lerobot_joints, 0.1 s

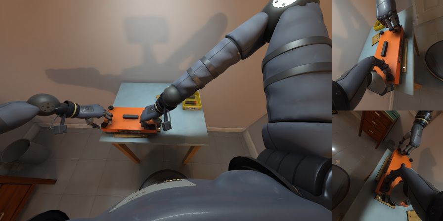R joints 115 23 -134 126 62 -22 45, 377 -14 85, -2 -8 -100, 30 95 -8, 34, tips 14 22 124, 24 71 125, 7 71 125, -10 40 66, -21 39 60. L joints 98 66 -115 115 102 -43 -30, 444 220 85, -3 7 -100, -34 94 8, 33, tips 15 -23 124, 24 -71 125, 7 -71 125, -10 -40 66, -21 -39 59. Torso joints 708. Base. Head -14 55. Camera 120 -18 569, 56 -14 -82, -24 -97 0
{"right_j1.pos": 115.0, "right_j2.pos": 23.0, "right_j3.pos": -134.1, "right_j4.pos": 125.6, "right_j5.pos": 61.5, "right_j6.pos": -22.0, "right_j7.pos": 45.3, "right_grip.pos": 36, "right_thumb_x.pos": 14.4, "right_thumb_y.pos": 21.9, "right_thumb_z.pos": 124.4, "right_index_x.pos": 24.0, "right_index_y.pos": 71.1, "right_index_z.pos": 125.2, "right_middle_x.pos": 6.7, "right_middle_y.pos": 71.3, "right_middle_z.pos": 124.9, "right_ring_x.pos": -9.6, "right_ring_y.pos": 40.0, "right_ring_z.pos": 65.7, "right_little_x.pos": -21.5, "right_little_y.pos": 39.1, "right_little_z.pos": 59.6, "left_j1.pos": 98.3, "left_j2.pos": 66.2, "left_j3.pos": -115.3, "left_j4.pos": 115.4, "left_j5.pos": 101.8, "left_j6.pos": -42.9, "left_j7.pos": -30.0, "left_grip.pos": 35, "left_thumb_x.pos": 15.3, "left_thumb_y.pos": -22.6, "left_thumb_z.pos": 124.1, "left_index_x.pos": 23.8, "left_index_y.pos": -70.9, "left_index_z.pos": 124.8, "left_middle_x.pos": 6.6, "left_middle_y.pos": -71.2, "left_middle_z.pos": 124.9, "left_ring_x.pos": -9.9, "left_ring_y.pos": -40.2, "left_ring_z.pos": 66.0, "left_little_x.pos": -21.4, "left_little_y.pos": -39.2, "left_little_z.pos": 59.2, "t1.pos": 708.1, "forward.pos": 0.0, "left.pos": 0.0, "turn_left.pos": 0.0, "pan.pos": -13.9, "tilt.pos": 54.9}

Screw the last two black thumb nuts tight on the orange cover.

{"right_j1.pos": 118.1, "right_j2.pos": 20.0, "right_j3.pos": -138.0, "right_j4.pos": 124.3, "right_j5.pos": 65.8, "right_j6.pos": -15.8, "right_j7.pos": 39.6, "right_grip.pos": 36, "right_thumb_x.pos": 14.6, "right_thumb_y.pos": 22.2, "right_thumb_z.pos": 124.4, "right_index_x.pos": 23.9, "right_index_y.pos": 70.9, "right_index_z.pos": 125.1, "right_middle_x.pos": 6.7, "right_middle_y.pos": 71.4, "right_middle_z.pos": 124.9, "right_ring_x.pos": -9.7, "right_ring_y.pos": 39.9, "right_ring_z.pos": 65.7, "right_little_x.pos": -21.2, "right_little_y.pos": 39.3, "right_little_z.pos": 59.1, "left_j1.pos": 98.8, "left_j2.pos": 66.7, "left_j3.pos": -116.1, "left_j4.pos": 116.9, "left_j5.pos": 97.4, "left_j6.pos": -41.4, "left_j7.pos": -22.5, "left_grip.pos": 35, "left_thumb_x.pos": 15.3, "left_thumb_y.pos": -22.5, "left_thumb_z.pos": 124.1, "left_index_x.pos": 23.7, "left_index_y.pos": -70.8, "left_index_z.pos": 124.8, "left_middle_x.pos": 6.5, "left_middle_y.pos": -71.3, "left_middle_z.pos": 124.9, "left_ring_x.pos": -9.9, "left_ring_y.pos": -40.1, "left_ring_z.pos": 65.9, "left_little_x.pos": -21.1, "left_little_y.pos": -39.3, "left_little_z.pos": 59.2, "t1.pos": 708.6, "forward.pos": 0.0, "left.pos": 0.0, "turn_left.pos": 0.0, "pan.pos": -13.9, "tilt.pos": 54.9}
